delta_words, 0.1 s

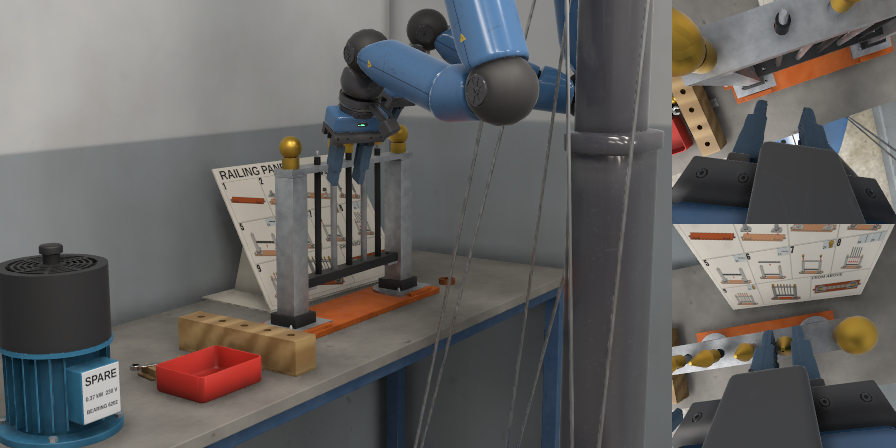R 76 149 1915, -41 86 30, 59 0 81, 19. L 15 204 1691, -16 93 34, 91 0 42, 38. Base. Camera 483, 0 17 99, 100 1 0

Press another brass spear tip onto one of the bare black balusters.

R down 11 tipaway 0 close 19 L right 0 B500500500
